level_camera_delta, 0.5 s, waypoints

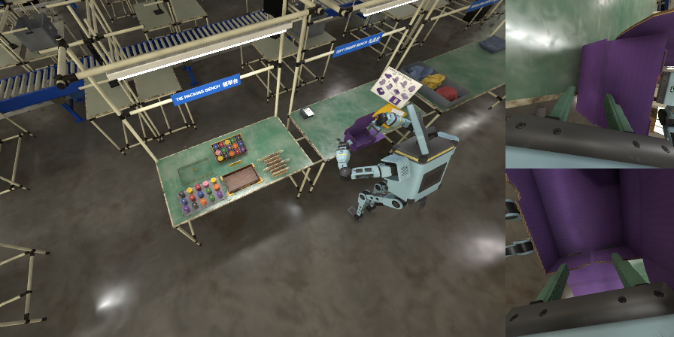R 1164 1660 1409, -6 100 -3, -45 0 89, 75. L 894 1663 1266, 56 64 53, 66 -73 18, 50. Base. Camera 2548, -3 85 52, 100 4 0

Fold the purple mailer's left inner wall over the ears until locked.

R501512499500499499501 L537485548506511505500 B500500500
